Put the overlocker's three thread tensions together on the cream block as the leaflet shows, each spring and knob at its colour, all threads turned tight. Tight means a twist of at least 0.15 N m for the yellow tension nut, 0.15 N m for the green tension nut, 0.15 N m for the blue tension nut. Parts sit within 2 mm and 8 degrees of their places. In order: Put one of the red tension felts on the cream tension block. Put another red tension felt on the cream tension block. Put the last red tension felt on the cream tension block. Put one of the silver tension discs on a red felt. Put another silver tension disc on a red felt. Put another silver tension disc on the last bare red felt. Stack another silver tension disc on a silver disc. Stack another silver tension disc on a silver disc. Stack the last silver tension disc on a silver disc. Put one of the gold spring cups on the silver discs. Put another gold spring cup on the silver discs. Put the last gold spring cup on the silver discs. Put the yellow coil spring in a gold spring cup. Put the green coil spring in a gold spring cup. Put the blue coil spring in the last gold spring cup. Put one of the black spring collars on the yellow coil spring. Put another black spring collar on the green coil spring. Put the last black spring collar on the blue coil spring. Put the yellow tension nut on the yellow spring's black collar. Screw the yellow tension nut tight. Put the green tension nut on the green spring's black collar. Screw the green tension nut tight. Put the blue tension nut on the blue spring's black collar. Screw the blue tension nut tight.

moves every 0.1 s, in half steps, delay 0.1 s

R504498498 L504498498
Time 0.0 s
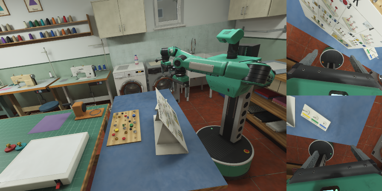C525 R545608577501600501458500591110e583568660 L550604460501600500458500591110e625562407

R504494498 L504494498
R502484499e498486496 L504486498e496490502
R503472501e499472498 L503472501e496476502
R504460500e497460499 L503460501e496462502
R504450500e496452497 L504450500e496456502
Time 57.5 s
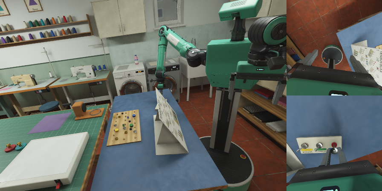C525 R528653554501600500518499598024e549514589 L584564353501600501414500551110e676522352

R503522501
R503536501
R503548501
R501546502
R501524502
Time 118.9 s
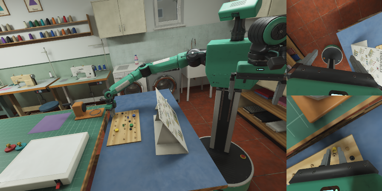C525 R413666505501600501527499596024e495579538 L584564353501600501414500551110e676522352

R503504501
hold
R503496501
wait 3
R504494500
hold
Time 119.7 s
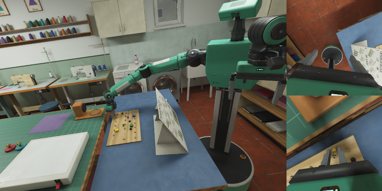C525 R413667505501600501527499596024e495580538 L584564353501600501414500551110e676522352

hold
hold
R503498501500500500476
hold
hold
hold
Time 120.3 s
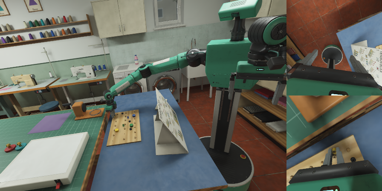C525 R414667505501600501527499596014e495580538 L584564353501600501414500551110e676522352

hold
hold
R503470501
R508446503
R532438510
R563450517
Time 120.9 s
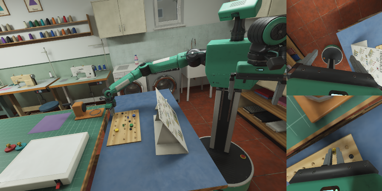C525 R416659506500600501527499596013e496573544 L583565353501600501414500551110e676522352

R593464528
R618476534
R633482535e539392568
R636484533e542402555
R634486532
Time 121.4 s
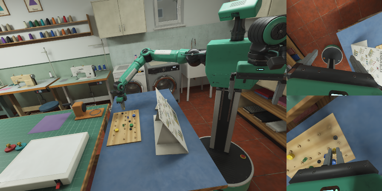C525 R444653514500600501527499596013e506546563 L584564353501600501414500551110e676522352

R634486532499500498500
R633486531
R634486528
R635486527
R634484524e543440514
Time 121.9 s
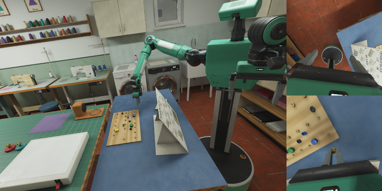C525 R478649521500600501527500596013e518524570 L584564353501600501414500551110e676522352

R633484519e541446510
R633486515e536450504
R627490507e525462501
R611494497e517480502
R582504494e504500503
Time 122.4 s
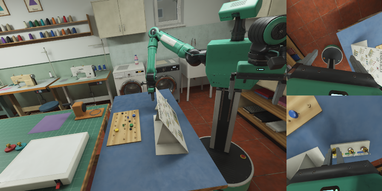C525 R510646524500600500527500596013e527512572 L584564353501600501414500551110e676522352

R555514494
R529512496
R511504499
hold
hold
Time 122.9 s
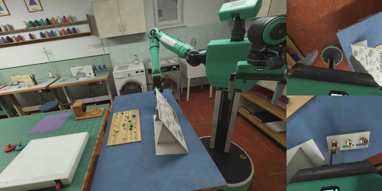C525 R517648523501600500527499596013e526514573 L584564353501600501414500551110e676522352

hold
hold
R501500502
R502502504
hold
R503498501
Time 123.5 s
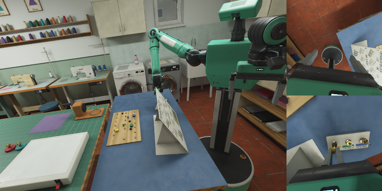C525 R517649524501600500527499596013e526514573 L584564353501600501414500551110e676522352

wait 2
R503500501
R500504500
R500510500
R503516501
R503522501
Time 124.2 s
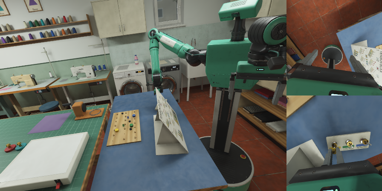C525 R517650523501600500527499596013e524516572 L584564353501600501414500551110e676522352

R501524502
R501526502
R503524501
R502520499
R503516501
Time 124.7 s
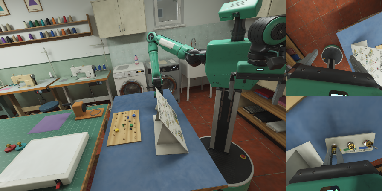C525 R517657524501600500527499596013e520522572 L584564353501600501414500551110e676522352

R503510501
hold
hold
hold
R503500501
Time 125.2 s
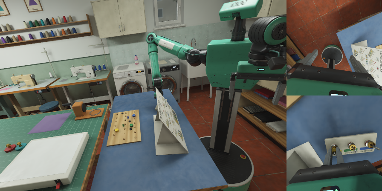C525 R517658524501600500527500596013e520523572 L584564353501600501414500551110e676522352

R503496501
R505496502
R507496501
R507498501
R504502500
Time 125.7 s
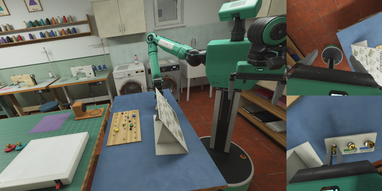C525 R518658524501600500527499596013e520523572 L584564353501600501414500551110e676522352

R503508501
R504510500
hold
hold
R503502501500500500511
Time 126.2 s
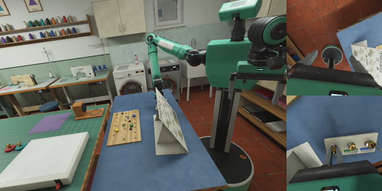C525 R518659524501600501527499596013e519524572 L584564353501600501414500551110e676522352

hold
hold
hold
R504494500
R504484500
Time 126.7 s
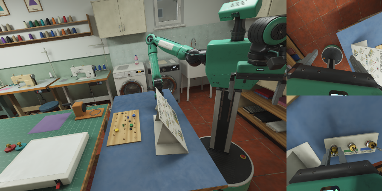C525 R518660524501600501527499596024e519524572 L584564353501600501414500551110e676522352

R503472501
R503462501
R498456501
R475458504e520464499
R443466507e512472496
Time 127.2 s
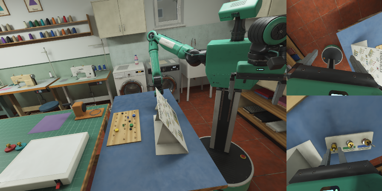C525 R517651524501600501527499596024e524516572 L584564353501600501414500551110e676522352

R410484504e494496492
R388502497e478524491
R380510481
R385510465
R391510446
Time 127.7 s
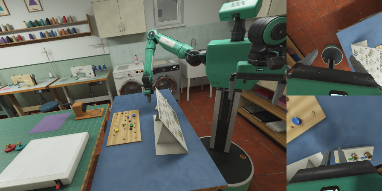C525 R490650521501600501527499596024e518522570 L583565353501600501414500551110e676523352

R398512433
R404512423
R408512417
R410512413
R414512412
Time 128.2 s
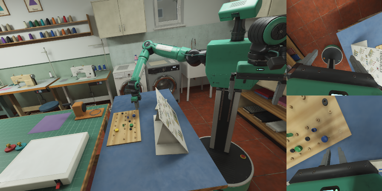C525 R464654502501600501527499596024e505545562 L584564353501600501414500551110e676522352

R420512406
R424512404
R433514409e467604423
R445514418e476588422
R461518437e484568434
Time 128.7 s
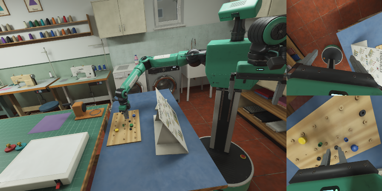C525 R444659478502600500527499596024e497572546 L583564353501600501414500551110e676522352

R478526462e490548451
R490514480
R497502495
hold
hold
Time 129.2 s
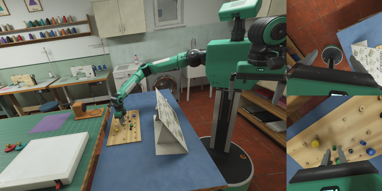C525 R439663470501600501527499596024e495578539 L584564353501600501414500551110e676522352

R503498501500472500500
R503498501500442500500
R503498501500420500500
R501496502500412500500
R501496502500424500500
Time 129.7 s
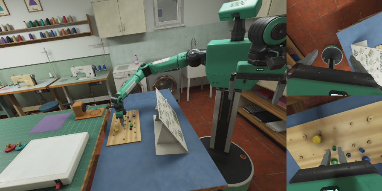C525 R439663470501600501484499599024e495578539 L584564353501600501414500551110e676522352

R503498501500442500500
R503498501498468501500
hold
hold
hold
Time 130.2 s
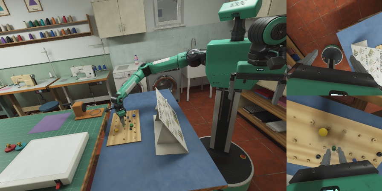C525 R439663470501600500451500587024e495578540 L584564353501600501414500551110e676522352

hold
hold
R503496501
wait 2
R504508500
R504518500
R504520500
R503516501
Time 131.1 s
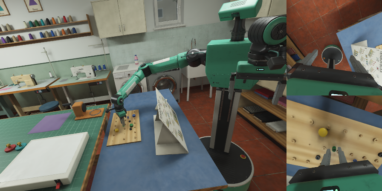C525 R439665470501600500451500587024e495579539 L584564353501600501414500551110e676522352

hold
hold
R502496499
hold
R503498501500500500475
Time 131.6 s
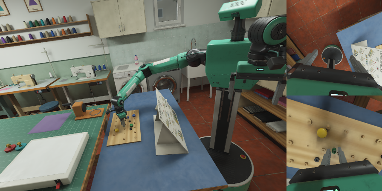C525 R439667470501600500451500587024e495580538 L584564353501600501414500551110e676522352

hold
R503496501
hold
hold
hold
R503472501
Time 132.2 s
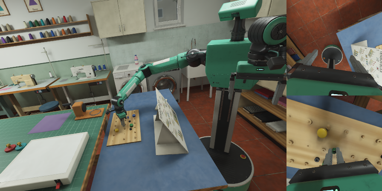C525 R439667470501600500451500587013e495580538 L584564353501600501414500551110e676522352

R507448505
R525440523
R548450545
R571462572
R588474588
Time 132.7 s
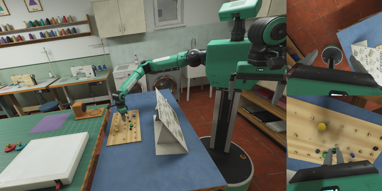C525 R445656476500600500451500587013e498566551 L584565353501600501414500551110e676522352

R599482595
R602482594
R601482592
R603484591e548404541
R603484591
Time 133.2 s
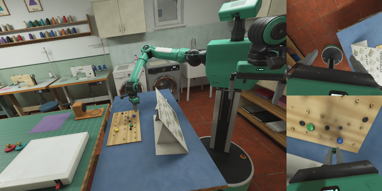C525 R470651501500600500451500587013e510536566 L584564353501600501414500551110e676522352

R605484590
R607484589502500499500
R607484586
R610484583
R612486577e557440511
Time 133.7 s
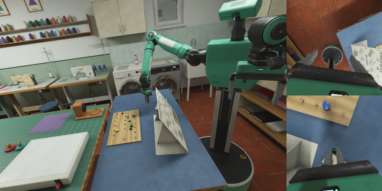C525 R497647524500600500451500587013e525514571 L584564353501600501414500551110e676522352

R608492566e550454510
R599498553e539470511
R575506536e523492513
R549516522
R526514511
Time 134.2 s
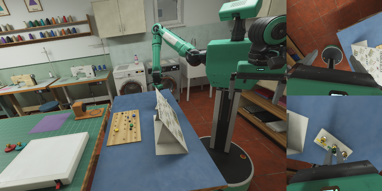C525 R521647538500600500451500587013e534508575 L584564353501600501414500551110e676522352

hold
R504498500
hold
hold
R504502503
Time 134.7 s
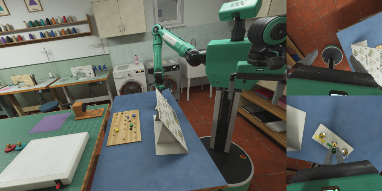C525 R523648538501600501451500587013e534508576 L584565353501600501414500551110e676522352

R502506504
R501510502
R502516499
R502522499
R503526501
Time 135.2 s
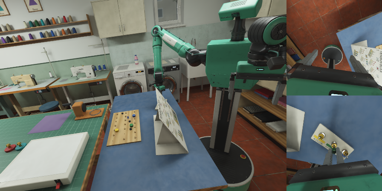C525 R523651539501600500451500587013e532512577 L584564353501600501414500551110e676522352

R504526503
R503524501
R502520499
R502516499
R503508501
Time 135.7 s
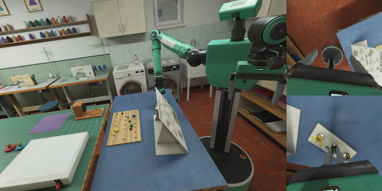C525 R523658539501600501451500587013e529519578 L584564353501600501414500551110e676522352

R503502501
hold
hold
R503498501500500500511
hold
hold
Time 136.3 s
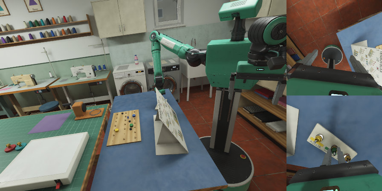C525 R523659539501600501451500587024e528519578 L584564353501600501414500551110e676522352

hold
R503482501
R503454501
R490440494498502501500
R465448480500506500500e508460480
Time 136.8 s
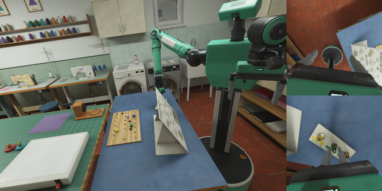C525 R522651538501600500452500588024e532511576 L584564353501600501414500551110e676522352

R435472461500512500500
R408492448500516500500
R394504442500516500500
R390508440500516500500
R391510441499518503500e451568492
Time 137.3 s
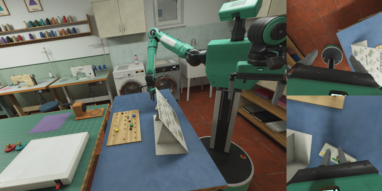C525 R498649525501600501463500593024e523517572 L583565353501600501414500551110e676522352

R393512440499518503500e450576490
R393512440499518503500e448580482
R393514440499516503500
R391516441501516502500
R391516441501518502500
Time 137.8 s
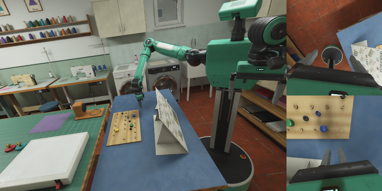C525 R469654509501600501479500598024e510537567 L584564353501600501414500551110e676522352

R396516443499516503500
R405516447499514503500
R427518459501512502500
R451524474501510502500
R473522487
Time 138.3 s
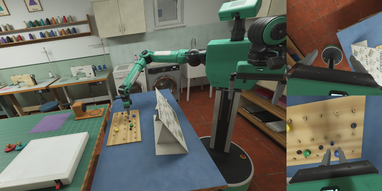C525 R447660496501600501491500600024e501557557 L584565353501600501414500551110e676522352

R489510497499502503500
hold
hold
R503498501501500502500
R503498501
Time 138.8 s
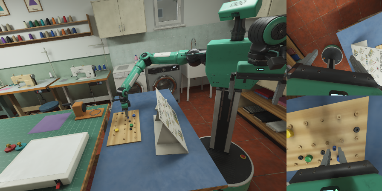C525 R446661496500600500492500600024e501559556 L584564353501600501414500551110e676522352

hold
R503504501
R505516502
R507524501499502498500
R505524502
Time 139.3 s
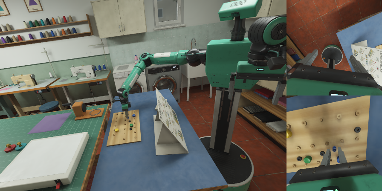C525 R446665496500600500493500600024e500561555 L584564353501600501414500551110e676522352

R504516500500500500500
R503506501
hold
hold
hold
R503496501500500500475
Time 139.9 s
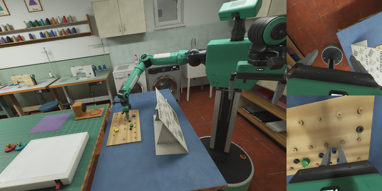C525 R446667496501600500493500600024e500562555 L584564353501600501414500551110e676522352

hold
hold
hold
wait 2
R503472501
R506448504
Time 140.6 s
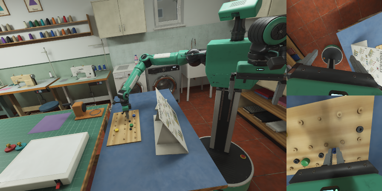C525 R446666496501600501493500600013e500561555 L584565353501600501414500551110e676522352

R524440517
R550450533
R577464553
R595474566e541416544
R603480573
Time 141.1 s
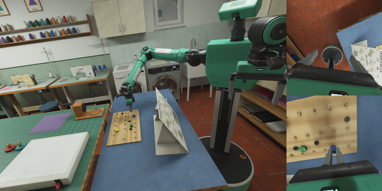C525 R460654506500600501493499600013e507542565 L584564353501600501414500551110e676522352

R605482574
R605484572
R605484572
R605484572
R605482574e554434517
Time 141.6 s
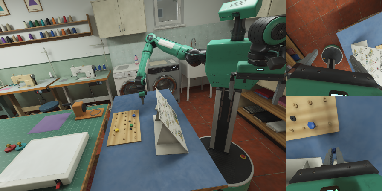C525 R489650527500600500493500600013e521520571 L584565353501600501414500551110e676522352

R605484572e555440515
R605484572e552442509
R605486572e549446504
R602488571e547452503
R597492567e544464507
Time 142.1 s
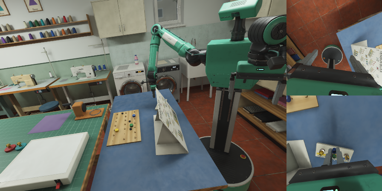C525 R513646544500600500493500600013e535505574 L584565353501600501414500551110e676522352

R587496559e543478514
R566508545
R541516528
R521514514
hold
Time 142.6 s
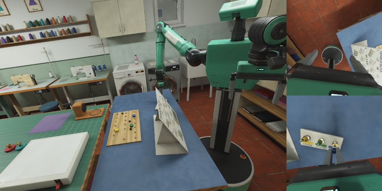C525 R528648554501600500493500600013e543504579 L584564353501600501414500551110e676522352

hold
hold
R503500501
R502504504
R501510502
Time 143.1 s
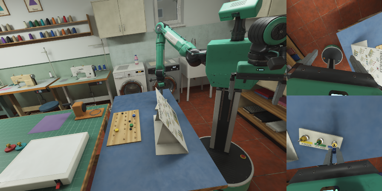C525 R528649554501600500493500600013e542505579 L584564353501600501414500551110e676522352

R501516502
R503522501
R503526501
R502526499
R503524501
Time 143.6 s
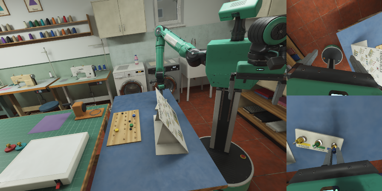C525 R527655554501600500493500600013e541512583 L584564353501600501414500551110e676522352

R503520501
R503516501
hold
R502508499
hold
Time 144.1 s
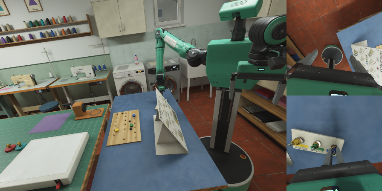C525 R528658554501600501493499600014e540516585 L584564353500600501414500551110e676522352

R500506500
R500504500
R502500499
R503494501
R504494500
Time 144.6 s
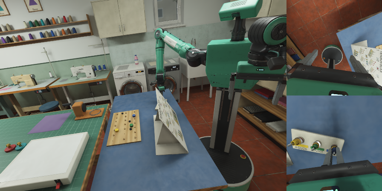C525 R528658554501600501493499600013e540515584 L584565353501600501414500551110e676523352

hold
R506500499
R505502502
R503506501
R503510501
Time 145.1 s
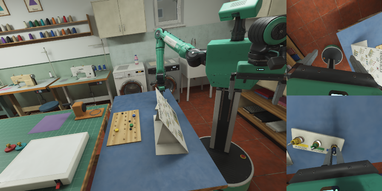C525 R528659554501600501493500600013e540516585 L584564353501600501414500551110e676522352

hold
hold
R503498501
R501494502
hold
hold
